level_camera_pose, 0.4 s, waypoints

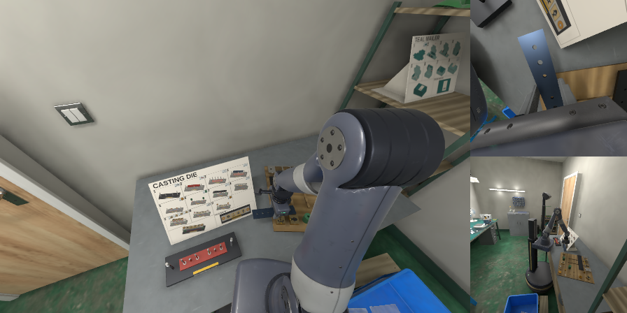R 171 653 315, 1 100 1, -12 -1 99, 40. Base. Head 9 45. Camera 765, 0 71 71, 100 0 0
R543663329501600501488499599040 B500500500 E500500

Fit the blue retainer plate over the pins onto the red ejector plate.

R510657309500600500477500597000
